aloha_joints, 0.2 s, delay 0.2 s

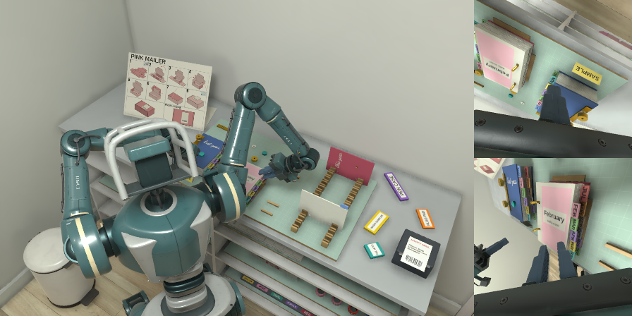R joints 144 27 88 127 -122 -94 80, 165 -436 136, 58 48 -66, -40 -54 -74, 16. L joints 118 -10 -100 91 -71 52 -130, 332 -222 147, 9 -41 -91, 76 62 -20, 0. Torso joints 267. Base. Camera -722 157 1233, 64 -34 -69, -47 -88 1
[2.057, -0.171, -1.751, 1.587, -1.240, 0.913, -2.270, 0.00, 2.516, 0.472, 1.531, 2.220, -2.138, -1.633, 1.393, 0.14, 0.267, 0.000, 0.000, 0.000]

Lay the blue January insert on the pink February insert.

[2.056, -0.171, -1.751, 1.588, -1.240, 0.913, -2.270, 0.00, 2.524, 0.379, 1.421, 2.129, -2.309, -1.641, 1.229, 0.14, 0.267, 0.000, 0.000, 0.000]
